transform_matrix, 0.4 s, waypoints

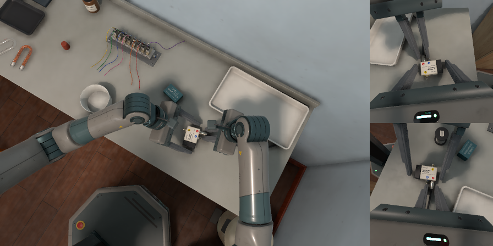R 643 -30 25, -16 34 -93, 91 41 0, 22. L 600 6 26, 25 -56 -79, -91 -41 0, 92. Camera 474 -73 940, 16 14 -98, 66 -75 0
right matrix: -0.380 0.912 -0.155 0.643 0.846 0.410 0.341 -0.030 0.375 -0.002 -0.927 0.025; gripper: 0.022
left matrix: 0.322 -0.912 0.253 0.600 -0.717 -0.410 -0.563 0.006 0.618 0.000 -0.786 0.026; gripper: 0.092

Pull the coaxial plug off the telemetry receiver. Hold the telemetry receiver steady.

right matrix: -0.380 0.912 -0.154 0.643 0.846 0.410 0.341 -0.030 0.375 0.000 -0.927 0.021
left matrix: 0.322 -0.912 0.254 0.599 -0.718 -0.410 -0.563 0.006 0.617 -0.001 -0.787 0.022
